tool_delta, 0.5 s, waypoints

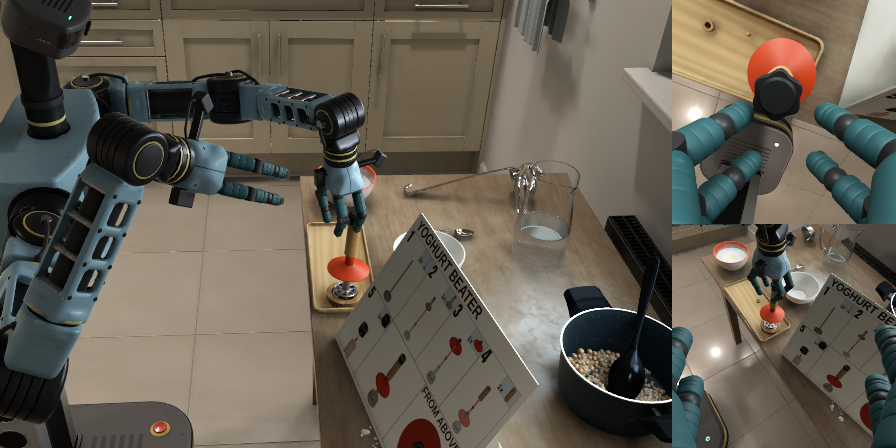R -116 563 905, 46 57 68, 86 -11 -49, 112, tips 19 -66 131, 19 66 131, -19 66 131, -19 -66 131. L 38 829 1188, 5 100 2, 43 0 -90, 37, tips 19 27 131, 19 -27 131, -19 -23 131, -19 24 130. Base. Camera 1778, 2 58 82, 100 -3 0

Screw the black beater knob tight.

R500500500500500500500 L509516499504495368499t500499500i500500500m500497501r500502500 B500500500
